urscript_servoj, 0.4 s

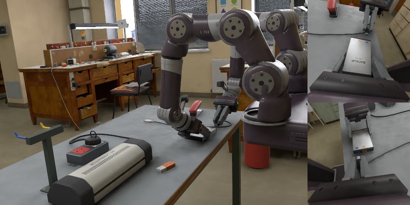R joints 22 19 54 101 -112 -58 -174, 327 -106 853, 4 83 -56, 100 -5 0, 15. L joints 4 27 48 98 -102 -56 -171, 354 29 840, -4 -82 -58, -100 5 0, 75. Torso joints 660. Base. Camera -148 993 1220, 57 -79 -22, -82 -58 -7
servoj([0.3773, 0.3348, 0.9469, 1.7609, -1.9551, -1.0080, -3.0312]) # right
rq_move(215) # right
servoj([0.0769, 0.4631, 0.8422, 1.7079, -1.7824, -0.9800, -2.9884]) # left
rq_move(52) # left
set_torso([0.660])
set_base([0.000, 0.000, 0.0000])

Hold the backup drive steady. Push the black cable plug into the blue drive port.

servoj([0.3710, 0.3141, 1.0086, 1.7161, -1.9460, -0.9999, -3.0282]) # right
rq_move(255) # right
servoj([0.0769, 0.4688, 0.8414, 1.7027, -1.7821, -0.9826, -2.9873]) # left
rq_move(81) # left
set_base([0.000, 0.000, 0.0002])
